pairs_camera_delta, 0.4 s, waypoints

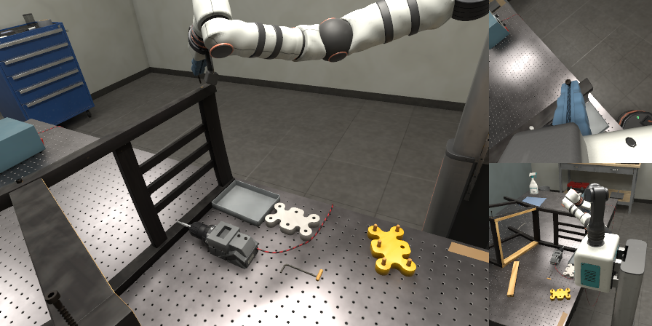R -116 -233 799, -26 26 93, 84 -41 35, 3. Camera 627, -10 -82 -56

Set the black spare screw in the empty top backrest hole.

position x=+2 y=+5 z=-1 rotation rx=+3.5 ry=-1.5 rz=+1.7 grip=-3
